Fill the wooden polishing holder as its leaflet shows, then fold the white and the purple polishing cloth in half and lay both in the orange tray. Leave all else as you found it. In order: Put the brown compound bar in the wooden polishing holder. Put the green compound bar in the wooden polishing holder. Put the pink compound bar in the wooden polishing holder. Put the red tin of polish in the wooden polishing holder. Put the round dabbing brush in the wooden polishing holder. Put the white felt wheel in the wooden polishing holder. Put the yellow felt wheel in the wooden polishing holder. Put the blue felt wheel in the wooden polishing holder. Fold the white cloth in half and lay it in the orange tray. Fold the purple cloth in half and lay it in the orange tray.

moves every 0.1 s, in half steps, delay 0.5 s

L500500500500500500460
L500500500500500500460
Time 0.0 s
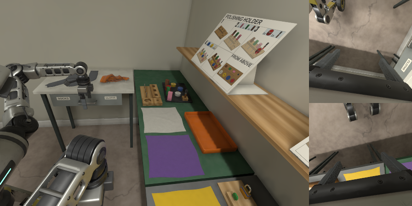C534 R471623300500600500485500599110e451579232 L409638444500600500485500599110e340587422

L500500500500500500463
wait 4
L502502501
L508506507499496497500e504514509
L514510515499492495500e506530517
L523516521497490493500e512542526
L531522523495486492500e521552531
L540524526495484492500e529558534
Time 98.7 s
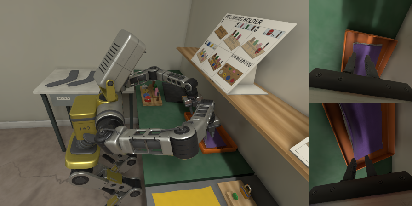C534 R585647397532595505593467514029e530590332 L576647451532595504594468514032e506603497

R481486496 L482488499
R494496499500500500503 L494498499
hold
L501500498
hold
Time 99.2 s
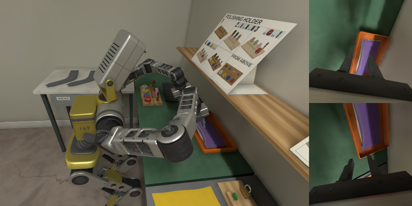C534 R566630394541591506590458514038e521581323 L558630448541591506590459513040e499594505

hold
hold
hold
hold
hold
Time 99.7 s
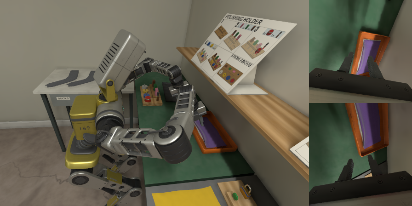C534 R564628394542590506589457514041e520581321 L556628448541591506590458513040e498593505

hold
hold
hold
hold
hold
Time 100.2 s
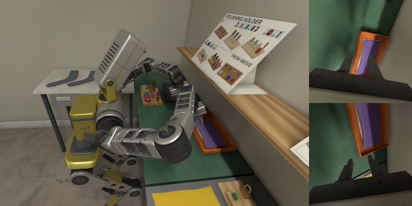C534 R564629394542591506589457514041e520581322 L556628448541591506590458513040e498593505

hold
hold
hold
hold
hold
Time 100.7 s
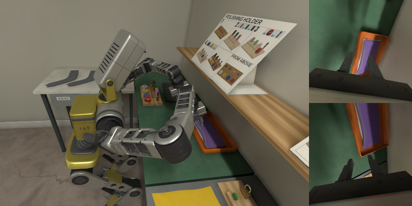C534 R564629394542591506589457514041e520581322 L556628448541591506590458513040e498593505

done
